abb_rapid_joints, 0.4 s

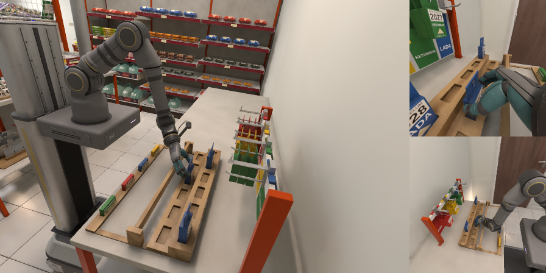R joints -4 43 3 123 62 -50 43, 512 -67 845, 71 0 -71, 0 -100 0, 45, tips 13 11 105, 17 68 105, 3 68 105. Torso joints 574. Base. Camera 650 -632 1313, -15 86 -48, 97 23 11
MoveAbsJ [-3.9,43.3,3.0,122.8,62.3,-49.7,42.9], vmax, fine, tool0;
g_MoveTo 45.1;
Set_thumb [12.9,10.5,104.6];
Set_index [17.5,68.0,105.1];
Set_middle [3.2,68.3,105.2];
Set_torso [574.2];
Set_base [0.0,0.0,0.0];

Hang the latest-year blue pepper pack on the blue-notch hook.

MoveAbsJ [-3.6,28.8,3.0,127.5,70.6,-45.5,31.1], vmax, fine, tool0;
g_MoveTo 30.3;
Set_thumb [13.0,21.3,103.4];
Set_index [17.1,61.1,104.4];
Set_middle [3.3,64.5,105.0];
Set_base [0.0,-0.1,0.0];
